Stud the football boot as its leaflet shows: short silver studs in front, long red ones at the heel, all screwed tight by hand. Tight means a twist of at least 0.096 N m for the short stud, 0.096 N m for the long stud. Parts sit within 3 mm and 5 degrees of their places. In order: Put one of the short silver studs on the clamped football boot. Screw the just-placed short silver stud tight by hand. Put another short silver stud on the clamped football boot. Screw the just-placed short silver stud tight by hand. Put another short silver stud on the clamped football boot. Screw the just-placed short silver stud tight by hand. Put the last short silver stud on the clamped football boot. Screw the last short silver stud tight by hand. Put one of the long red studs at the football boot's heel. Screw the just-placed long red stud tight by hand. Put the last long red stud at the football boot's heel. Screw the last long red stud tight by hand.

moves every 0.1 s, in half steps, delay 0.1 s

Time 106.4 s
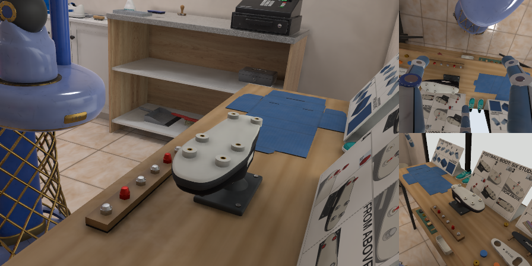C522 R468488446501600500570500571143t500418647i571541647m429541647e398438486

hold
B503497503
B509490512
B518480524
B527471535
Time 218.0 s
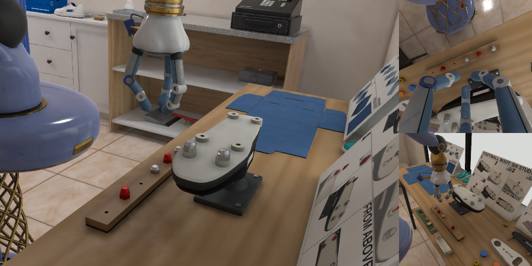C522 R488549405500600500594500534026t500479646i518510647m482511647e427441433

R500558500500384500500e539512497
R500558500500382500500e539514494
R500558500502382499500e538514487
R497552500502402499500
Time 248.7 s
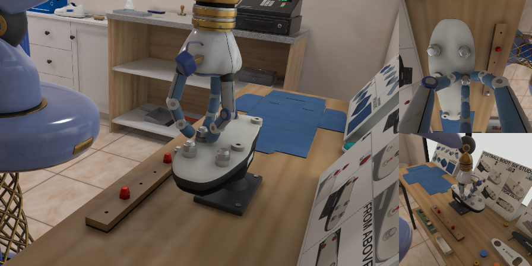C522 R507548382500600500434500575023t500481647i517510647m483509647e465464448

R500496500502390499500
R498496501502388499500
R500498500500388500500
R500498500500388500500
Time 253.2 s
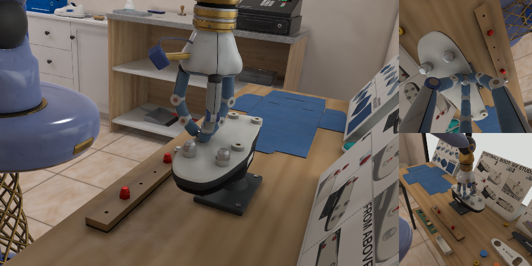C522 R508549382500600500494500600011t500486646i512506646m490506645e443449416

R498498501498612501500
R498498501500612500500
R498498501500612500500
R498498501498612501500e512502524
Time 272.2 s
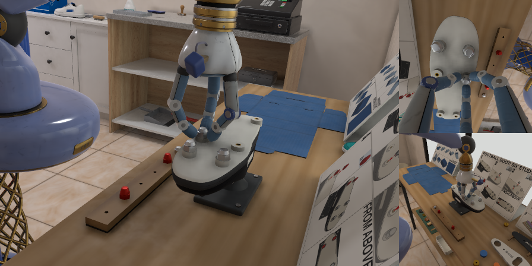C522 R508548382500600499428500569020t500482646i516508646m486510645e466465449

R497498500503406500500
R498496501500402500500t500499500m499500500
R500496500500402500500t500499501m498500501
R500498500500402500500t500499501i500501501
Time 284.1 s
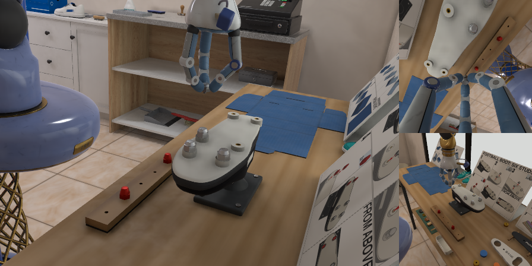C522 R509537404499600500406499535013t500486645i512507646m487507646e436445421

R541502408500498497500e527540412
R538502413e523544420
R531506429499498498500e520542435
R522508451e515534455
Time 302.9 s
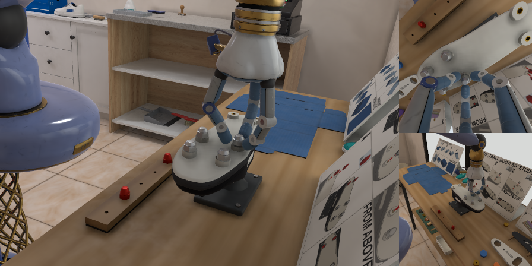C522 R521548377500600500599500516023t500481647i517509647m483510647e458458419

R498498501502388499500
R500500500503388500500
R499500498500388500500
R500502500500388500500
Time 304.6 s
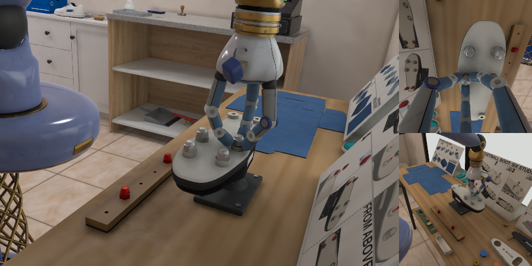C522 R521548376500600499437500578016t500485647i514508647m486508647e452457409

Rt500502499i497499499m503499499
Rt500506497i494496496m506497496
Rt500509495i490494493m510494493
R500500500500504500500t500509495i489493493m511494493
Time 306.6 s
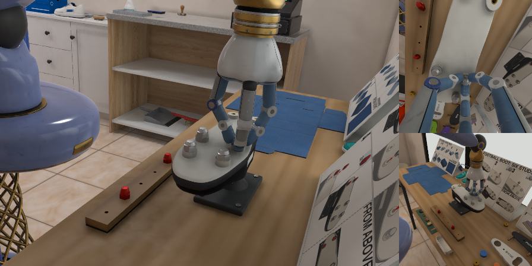C522 R521548376500600500577500437012t500486646i512507646m488506646e460459423

R501498502500610500500
R501498502500610500500
R501498502500612500500
R501498502498612501500i491494495m511493494
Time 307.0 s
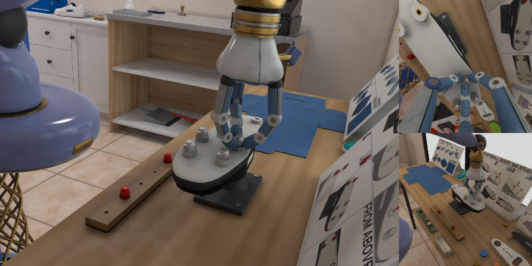C522 R521548376500600500505500400012t500486646i512507646m488507646e463461428

R501498502498612501500e518516529
R500498500497612500500
R500498500497612500500
R500498500500612500500
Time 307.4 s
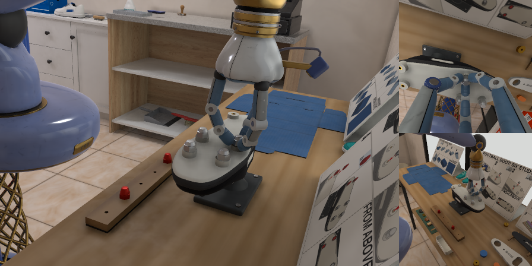C522 R521548376500600500429500429012t500487646i512507646m488507646e467464433

R500498500500612500500
R500498500498612501500
R500498500498612501500e520526522
R500498500498612501500
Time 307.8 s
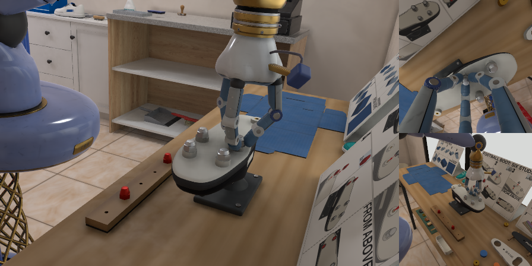C522 R521548377500600500400500505012t500487646i513507646m488507646e470468438

R500498500500612500500
R500498500500606500500
R500498500500570500500
R500498500498528501500
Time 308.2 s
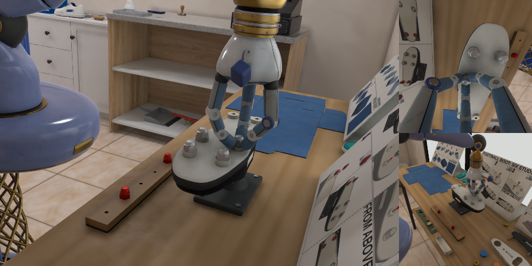C522 R521549376500600500433500574012t500487646i513507646m489507646e474473442

Ri489494494m509492495
hold
hold
hold
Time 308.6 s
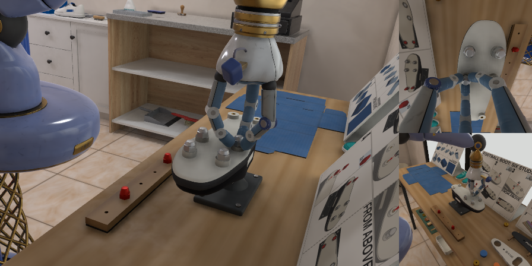C522 R521548376500600500437500578012t500486646i513507646m488506647e474474442

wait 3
Rt500504498i494497497m505496497
Rt500501500i499500500m501500500
Rt500499500i501500500m499500500
Rt500499500i501501500m499501500
R500498500t500498499i502501499m498501499
Rt500497499m498501499
Ri502501500m498501500
Rt500498500m497502500
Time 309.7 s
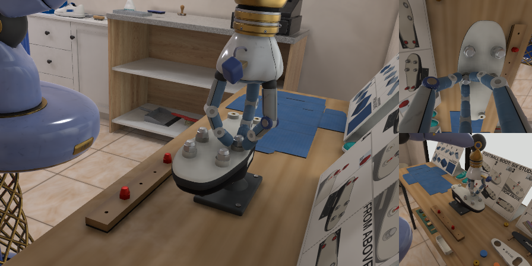C522 R521548376500600500437500578018t500483646i516508646m486508646e474474442

R500500500502478499500t500499501
R500498500502434499500t500499501i500501500e494488492
R500496500500402500500i500501500
R498498501500390500500
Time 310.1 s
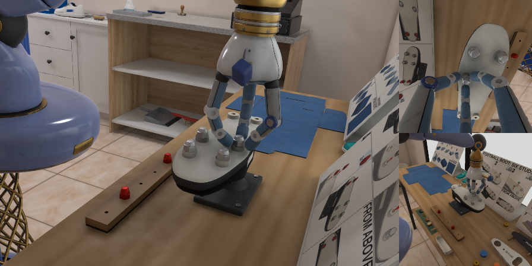C522 R521548376500600500422500562022t500481646i517509647m483510646e473472441

R500498500502388499500
R500498500500388500500
R500498500500388500500
R500498500502388499500
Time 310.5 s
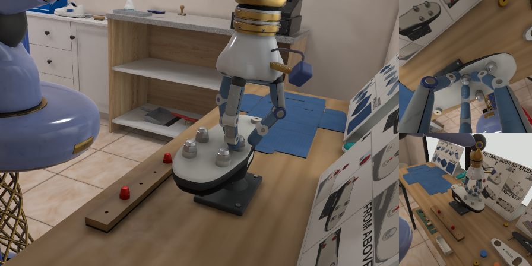C522 R521548376500600500401500484023t500481647i517510647m483510646e470467437

R500498500502388499500e485486481
R500498500500390500500
R501498502500390500500
R500498500502388499500
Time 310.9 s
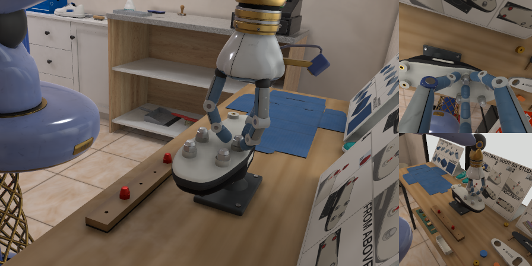C522 R521548377500600500445499416023t500481647i517510647m483510646e466464433

R499500498502388499500
R500500500503388500500
R500500500501388502500
R500500500500388500500
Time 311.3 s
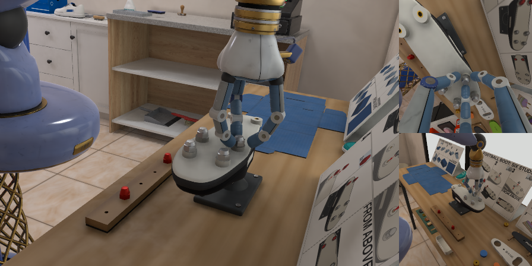C522 R521547377500600500526500403023t500481647i517510647m483510646e462461427

R498500501502388499500e489492483
R499498498502388499500
R499498498502388499500
R500500500500388500500
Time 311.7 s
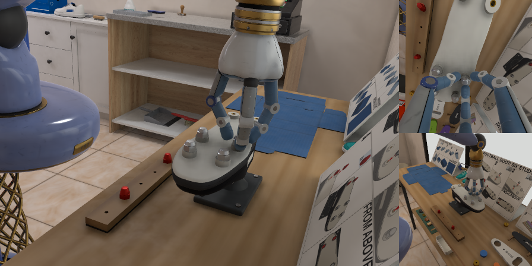C522 R521547377500600500589500455023t500481647i517510647m483510646e460459423

R500500500500388500500
R500500500501390502500
R500498500503390500500
R501500502502388499500
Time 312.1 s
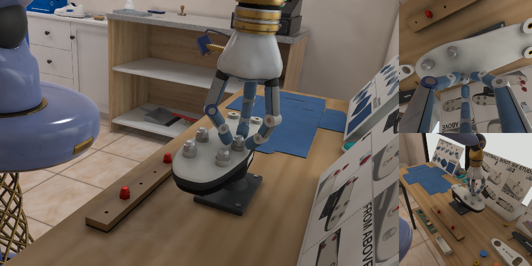C522 R521547376500600500593500536023t500481647i517510647m483510646e457457418

R498500501502388499500
R498500501500388500500e493498485
R500500500500388500500
R500502500500388500500
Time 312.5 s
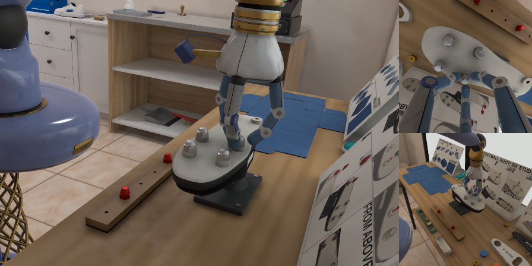C522 R521547377500600500536500593023t500481647i517510647m483510646e454457414

R499502498502388499500
R500502500502388499500
R500502500500410500500
R500500500500452500500
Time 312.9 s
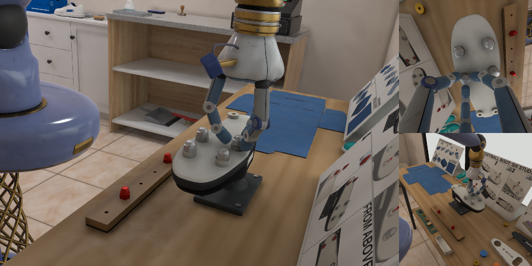C522 R521548377500600500455500589023t500481647i517510647m483510646e452457409

hold
hold
hold
hold
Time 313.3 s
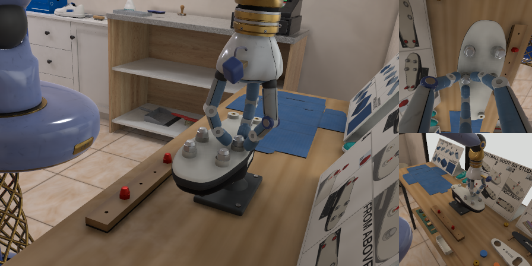C522 R521548377500600500437500578023t500481647i517510647m483510646e452457408

hold
R500502500
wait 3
Rt500505500i496497500m504498500
hold
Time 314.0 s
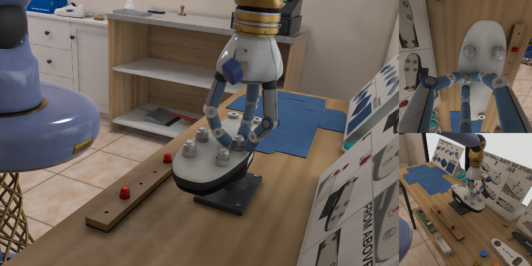C522 R521548377500600500437500578023t500481647i516510647m483510646e452457408

Rt500505500i496497500m504498500
Rt500505500i499500500m504497500
Rt500500499m504497500
Rt500499499i500500499m502499500
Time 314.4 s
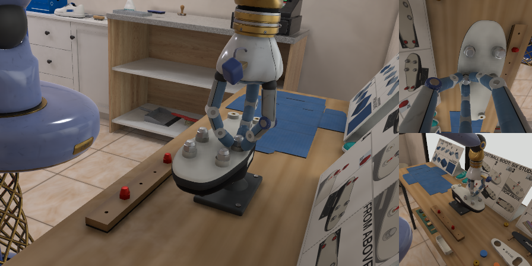C522 R521548376500600500437500578015t500486647i514508647m488507647e452457408

Rt500507497i491495496m506496497
Rt500513495i485491492m512493493
Rt500513495i485491492m512493492
Rm512493492
R500500500500522500500
R498498501500564500500t500512494i485491492m512492492
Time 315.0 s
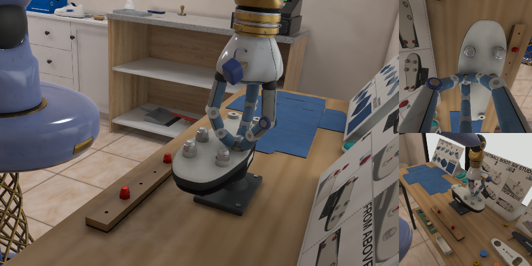C522 R521548377500600500437500578012t500487647i513507647m489507646e452457408

R498498501500598500500i485491491m513492492e512500524
R498498501498610501500t500514493i483490490m515491491
R498498501498614501500t500515492i482489489m517490489
R498498501500612500500t500516491i481489488
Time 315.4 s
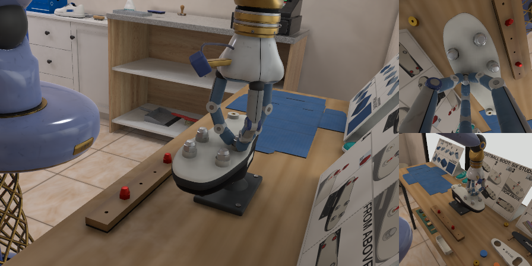C522 R521548376500600500495500600011t500487647i513507646m489507646e454457412

R500498503500612500500
R500498503500612500500
R500498503498612501500
R500498503498612501500
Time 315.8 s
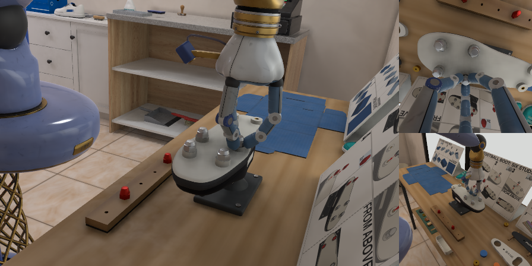C522 R521548376500600500571500570011t500487647i512507646m489506646e456457416

R500498503500612500500
R500498503500610500500e514506524
R501498502500612500500t500515492i483488489m518490488
R501498502498612501500
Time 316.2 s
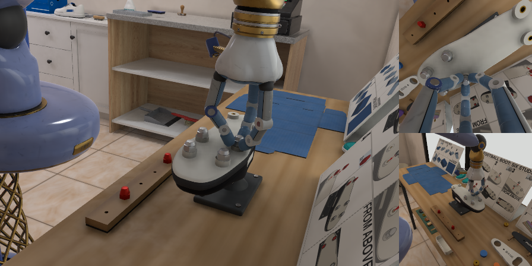C522 R521548376500600500600500495011t500487646i512507646m489507646e458458421

R501498502498612501500
R501498502499612498500
R501498502499612498500t500516492i483491490m518489488
R501498502498612501500e518512526
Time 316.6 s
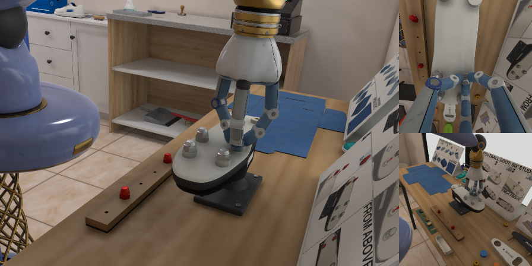C522 R521548376500600500563500422010t500487647i512504646m489507646e461460425

R501498502498612501500
R501500502498610501500
R501500502498610501500
R502500499498614501500
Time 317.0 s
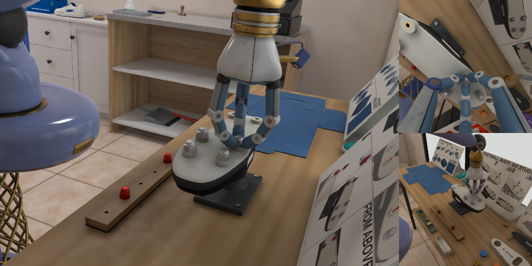C522 R521548376500600500485500401011t500487647i513506646m489507646e464462430

R502500499499614498500e518518526
R500500500499612498500i481491489m518488488
R500500500498604501500
R500500500500590503500
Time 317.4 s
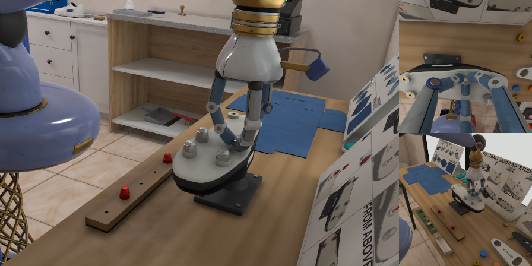C522 R521548377501600500416501446011t500487647i513506646m489507646e468465435

R500498500500576500500
R500500500500562500500
R500500500500552500500
R499500498500546500500i480493489m518487487
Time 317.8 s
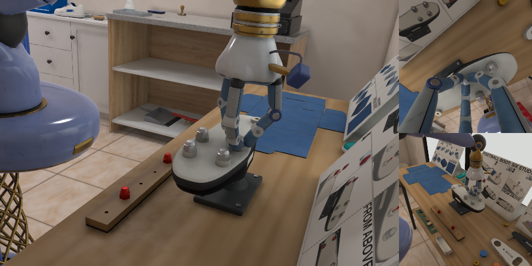C522 R521548377500600500400500501011t500487647i513505646m489507646e470468438

R499500498500540500500
R500500500500536500500
R500498500500534500500i479495489m517486487
R499498498501530502500
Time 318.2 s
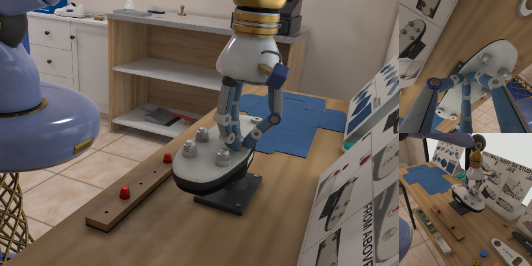C522 R521549377500600500405500532011t500488647i514505646m490508646e472470440

R499498498501528502500e508512507
R499498498500528500500t500515492i478496489m516484488
R497498500500528500500
R497498500500526500500
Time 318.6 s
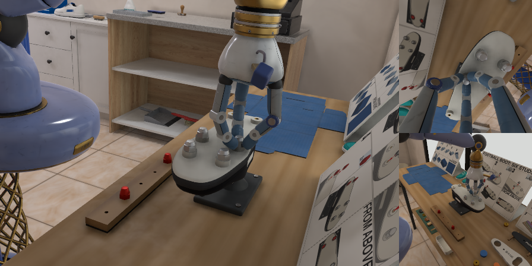C522 R521549377500600500414500551011t500488647i514505646m490508646e473472441

R499498498500524500500
R497498500500522500500i477497489m515483487
R497498500500516500500
Ri476499489m514482487
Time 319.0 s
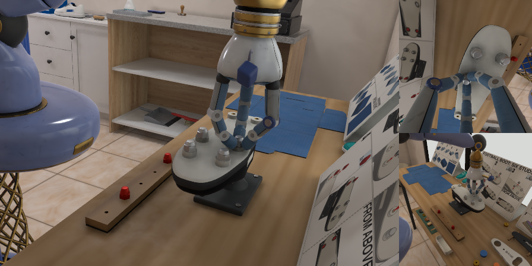C522 R521548376500600500425500566011t500487647i514504646m490509646e474473442

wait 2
Rt500509496i486499495m509491494
Rt500501500i499500500m501499500
Rt500499500i501500500m499500500
R497500500t500499500i501501500m498500500
Rt500499499i501502499m498500499
